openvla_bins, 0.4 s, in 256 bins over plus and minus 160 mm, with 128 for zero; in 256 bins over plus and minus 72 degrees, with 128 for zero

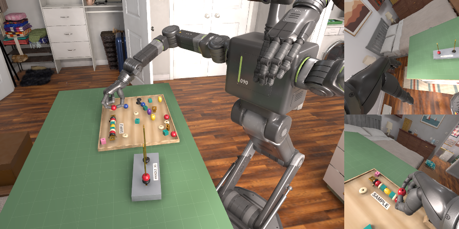R -270 -23 1143, 0 98 18, -88 8 -46, 11, tips 18 28 106, 18 64 108, 7 44 65, -10 42 58, -21 41 52. L 233 -99 569, 1 86 51, 77 -33 55, 96, tips 15 12 123, 21 -106 124, 4 -106 125, -13 -107 122, -28 -104 102. Base. Camera 643, 0 -86 -51

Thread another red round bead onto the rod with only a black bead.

165 132 64 128 137 133 0 128 128 128 128 128 128 128 128 128 128 128 128 128 128 128 128 128 128 128 128 128 255 128 128 128 128 128 128 128 128 128 128 128 128 128 128 128 128 128 128
